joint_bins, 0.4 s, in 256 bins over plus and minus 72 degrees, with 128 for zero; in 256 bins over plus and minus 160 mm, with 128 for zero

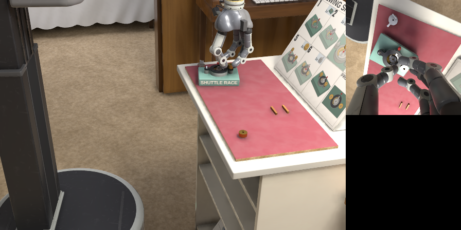R joints -40 70 -54 102 -89 -62 120, 600 -7 80, 0 0 -100, 89 45 0, 28, tips 0 -25 176, 30 -4 167, 0 27 178, -30 -4 167. Torso joints 911. Base. Camera 386 -1414 717, 2 86 -51, 100 -2 -1

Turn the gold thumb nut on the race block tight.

128 129 127 128 129 127 54 47 128 128 128 128 128 128 128 128 128 128 128 128 127 128 128 128
